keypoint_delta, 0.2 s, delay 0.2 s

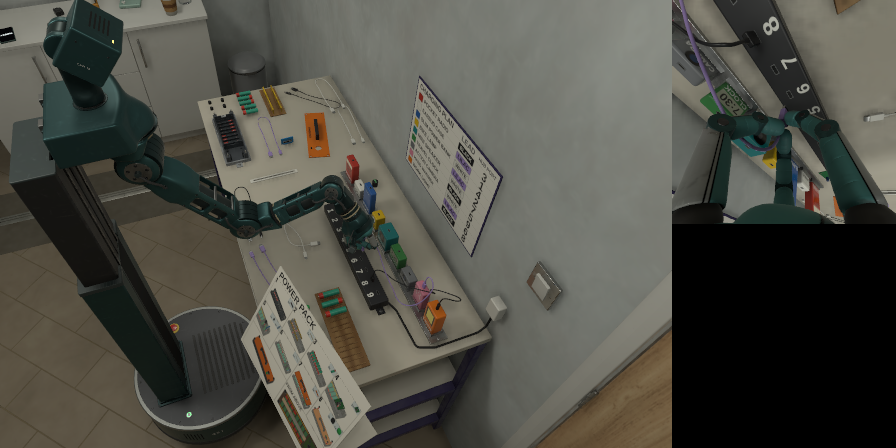R 95 1194 912, 18 98 10, -76 7 65, 2, tips 0 -9 137, 8 5 154, -8 4 137. Base. Camera 1298, 1 77 64, 100 -1 0

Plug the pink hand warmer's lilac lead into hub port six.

R497518496497500504504500497t500512490i495497498m516491485 B500500500
